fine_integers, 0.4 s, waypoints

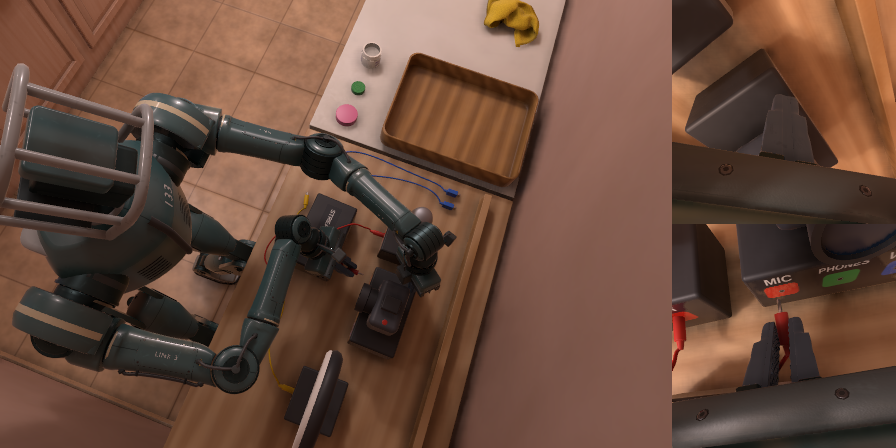R 494 113 74, 68 0 -74, 0 -100 0, 11. L 647 117 108, 17 -18 -97, 67 -70 25, 0. Base. Camera 495 -166 1171, -6 32 -94, 94 34 5
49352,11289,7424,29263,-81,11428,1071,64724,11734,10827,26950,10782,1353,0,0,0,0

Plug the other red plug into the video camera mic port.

50446,11170,5841,29726,-337,10124,48,64456,11396,8658,26951,10781,1354,0,3,5,0
